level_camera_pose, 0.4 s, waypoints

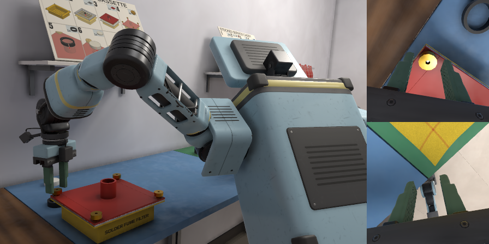R 400 320 1271, 1 100 0, 97 -1 26, 35. L -336 312 795, 1 100 -1, 33 0 94, 41. Base. Camera 410, 1 15 99, 100 -4 0
R600580568501600500597499526035 L416578449501600499533500594041 B500500500

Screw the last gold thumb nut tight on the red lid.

L416578449501600499534500594033
